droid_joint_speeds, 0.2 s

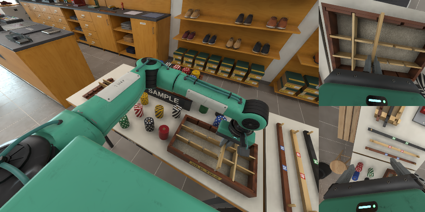R joints 104 47 -92 66 -85 101 -93, 703 -422 262, 0 1 -100, -92 -40 0, 110. L joints 87 3 -93 101 86 -87 -87, 439 -122 81, 0 0 -100, 10 100 0, 5. Torso joints 613. Base. Camera 127 32 562, 61 29 -74, 43 -90 0

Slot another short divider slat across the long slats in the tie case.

[0.00, 0.00, 0.00, 0.00, 0.00, 0.00, 0.00, 0.00, -0.10, -0.01, 0.00, -0.13, 0.14, -0.02, -0.05, 1.00, 0.000, 0.000, 0.000, 0.00]
